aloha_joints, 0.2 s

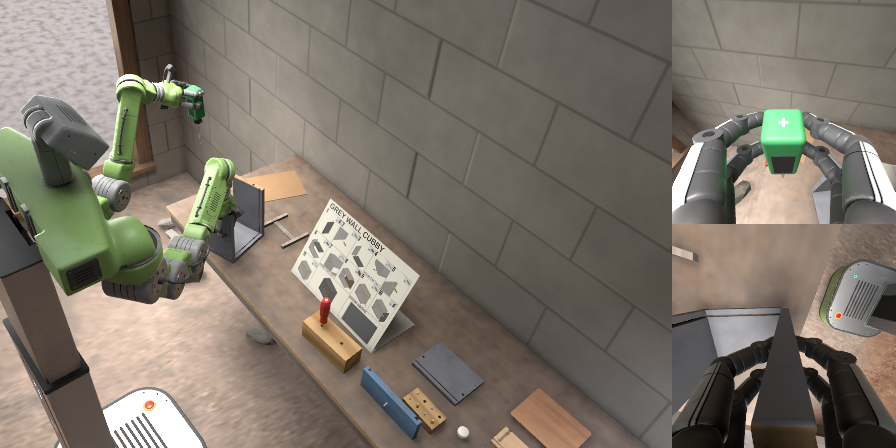R joints -38 42 11 58 56 -142 -103, 525 154 933, 1 1 -100, -96 -28 -1, 8, tips 18 -11 145, 18 13 147, -18 12 147, -18 -12 146. L joints 30 -1 84 69 52 -106 114, 602 410 1296, 89 15 -42, 17 -99 0, 35, tips 19 24 146, 18 -27 145, -18 -26 145, -18 25 146. Torso joints 722. Base. Camera -250 -1124 2340, 53 51 -67, 75 -66 8
[0.524, -0.022, 1.459, 1.200, 0.907, -1.857, 1.996, 0.27, 0.019, 0.024, 0.146, 0.018, -0.027, 0.145, -0.018, -0.026, 0.145, -0.018, 0.025, 0.146, -0.664, 0.733, 0.190, 1.006, 0.977, -2.484, -1.790, 0.06, 0.018, -0.011, 0.145, 0.018, 0.013, 0.147, -0.018, 0.012, 0.147, -0.018, -0.012, 0.146, 0.722, 0.000, 0.000, 0.000]

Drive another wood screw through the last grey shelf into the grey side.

[0.522, -0.010, 1.454, 1.189, 0.905, -1.855, 1.995, 0.16, 0.020, -0.013, 0.127, 0.017, 0.023, 0.116, -0.019, 0.025, 0.111, -0.019, -0.024, 0.117, -0.667, 0.724, 0.154, 1.014, 0.923, -2.426, -1.833, 0.00, 0.018, 0.022, 0.122, 0.018, -0.036, 0.107, -0.018, -0.037, 0.106, -0.018, 0.034, 0.109, 0.720, 0.000, 0.000, 0.000]
